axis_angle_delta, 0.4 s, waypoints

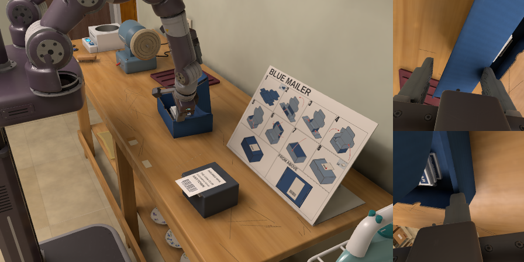R 437 -133 82, 7 42 -90, -14 -89 -43, 0. L 543 1 204, 25 -4 -97, -97 -8 -24, 74. Base. Camera -54 -1175 724, 40 76 -52, 88 -47 0

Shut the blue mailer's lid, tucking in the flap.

right position: 0.0 0.0 -0.8; rotation: -0.93 0.37 -0.06 0.5
left position: -3.6 -0.4 -3.0; rotation: 0.26 0.13 -0.96 12.3; gripper: 4.7
base: 0.1 0.0 0.0
